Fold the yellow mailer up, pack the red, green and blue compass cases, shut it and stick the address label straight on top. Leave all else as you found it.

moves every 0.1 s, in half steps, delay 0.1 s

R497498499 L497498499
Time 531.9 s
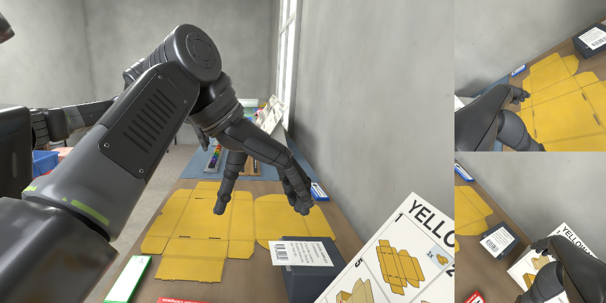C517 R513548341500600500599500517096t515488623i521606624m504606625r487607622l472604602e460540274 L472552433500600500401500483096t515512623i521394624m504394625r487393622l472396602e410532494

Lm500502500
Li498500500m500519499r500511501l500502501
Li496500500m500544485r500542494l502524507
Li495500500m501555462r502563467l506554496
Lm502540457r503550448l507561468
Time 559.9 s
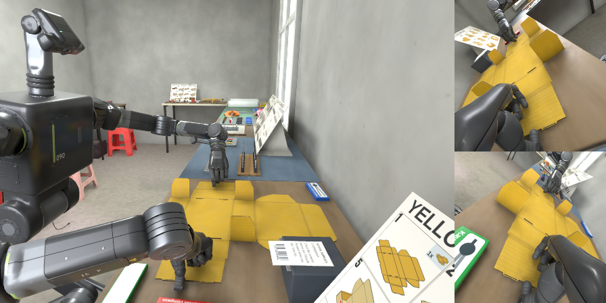C517 R480608373502600508519492598027t516518607i516575607m506544575r490540566l479539560e405567323 L490608494501600492498508600026t517483607i516425607m506456575r490460566l479461560e426560561

R498480513502500499500t501503499 L496476488t500497499
R498474513t501505498 L496472488t500495498
R499468514 L495468487t500494497
R499466519t501507497 L495466482
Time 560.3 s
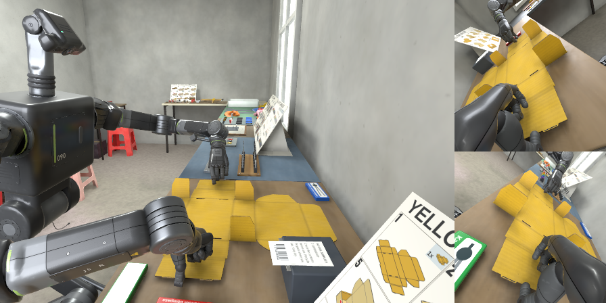C517 R480605374501600508519492598029t517515608i516575607m506544575r490540566l479539560e405566323 L490604493501600492498508600028t516485608i516425607m506456575r490460566l479461560e427559561

R500464525t501507496 L496464475t501493496
R501464531t501508496e515486503 L495464469t502493496
R500466538t501508496e517488507 L494466463t502492496
R500476538t501508496 L494476463
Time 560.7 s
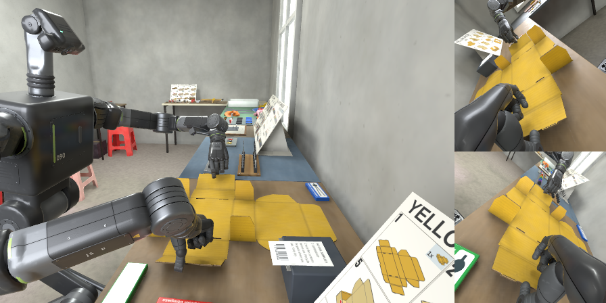C517 R480597376502600508520492598028t518517607i516575607m506544575r490540566l479539560e407564323 L490597491501600492498508600026t517482606i516425607m506456575r490460566l479461560e428557560

R498496517 L495496487
R496514488503500501500 L498514517
R494524467509500500500t500501500 L500522538491500500500t501500500
R493524461516500496500t500499501 L500522543484500499500t501502501
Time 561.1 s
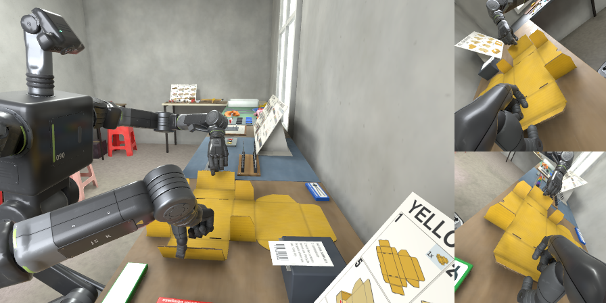C517 R480595378502600508520492598020t518524603i516575607m506544575r490540566l479539560e408563323 L490594489501600492498508600020t517476604i516425607m506456575r490460566l479461560e429556560

R495530469516500496500t499497502 L500528534482500500500t499503502
R496536484514500497500t498496502 L499536516486500499500t498504502e487514505
R498534501t499496502 L497534499491500500500t498503502
R499522512504500500500 L498522488
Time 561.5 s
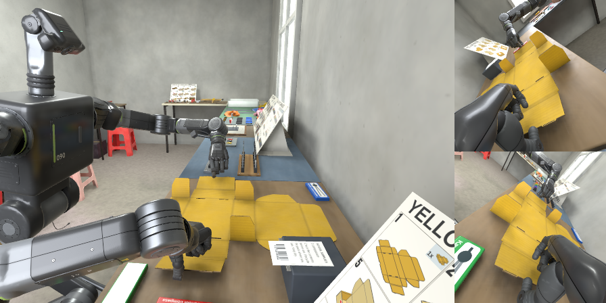C517 R479602373504598519519481596023t517522605i516575607m506544575r490540566l479539560e402566321 L490601495501598481499519598023t517479605i516425607m506456575r490460566l479461560e424560562

R501510527t500499501 L497508472
R501500540 L495500460
R501492549 L494494451
R501488549 L494490451
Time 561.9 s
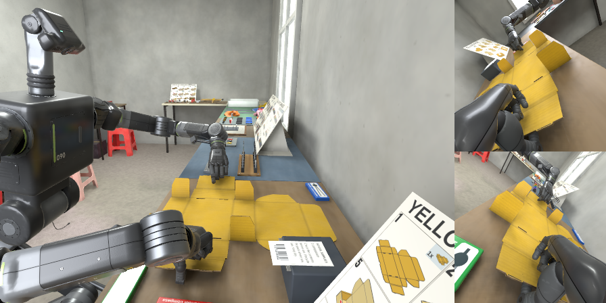C517 R480605378504598521519479596025t517519607i516575607m506544575r490540566l479539560e403569323 L489604490500598479499521598025t516481607i516425607m506456575r490460566l479461560e425561561

R501482540 L495482460
R500476530498500501500 L494474472502500499500
R501464524491500500500 L497462477509500500500
R500452525485500501500e530470505 L496452475516500501500t501499499
